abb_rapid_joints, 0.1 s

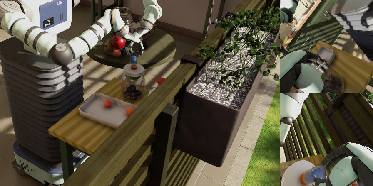R joints 77 19 -54 96 74 -100 80, 492 96 247, 3 1 -100, 85 52 3, 31, tips 13 17 104, 18 61 105, 3 61 105. L joints 113 71 -126 102 -37 57 70, 433 217 205, 0 0 -100, 23 97 0, 50, tips 12 -8 105, 18 -70 105, 4 -71 106. Torso joints 270. Base. Camera 1127 -1040 939, -37 73 -58, 86 50 8
T_ROB_R: MoveAbsJ [77.3,19.4,-54.1,95.6,74.2,-100.3,80.3], vmax, fine, tool0;
T_ROB_R: g_MoveTo 31.1;
T_ROB_R: Set_thumb [13.1,17.3,104.2];
T_ROB_R: Set_index [17.7,61.0,105.1];
T_ROB_R: Set_middle [3.2,60.9,105.1];
T_ROB_L: MoveAbsJ [112.7,71.2,-126.2,102.1,-37.4,56.6,69.5], vmax, fine, tool0;
T_ROB_L: g_MoveTo 49.9;
T_ROB_L: Set_thumb [12.5,-8.1,104.6];
T_ROB_L: Set_index [17.9,-70.5,105.5];
T_ROB_L: Set_middle [3.8,-70.7,105.5];
Set_torso [270.4];
Set_base [0.0,0.0,0.0];

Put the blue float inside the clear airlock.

T_ROB_R: MoveAbsJ [77.9,19.6,-53.7,95.7,75.1,-101.0,80.7], vmax, fine, tool0;
T_ROB_R: g_MoveTo 30.7;
T_ROB_R: Set_thumb [13.0,17.2,104.1];
T_ROB_R: Set_index [17.8,61.5,105.1];
T_ROB_R: Set_middle [3.2,60.6,105.2];
T_ROB_L: g_MoveTo 49.8;
T_ROB_L: Set_thumb [12.2,-8.0,104.5];
T_ROB_L: Set_index [17.8,-69.7,105.7];
T_ROB_L: Set_middle [3.8,-70.9,105.5];
Set_base [0.1,-0.1,0.0];
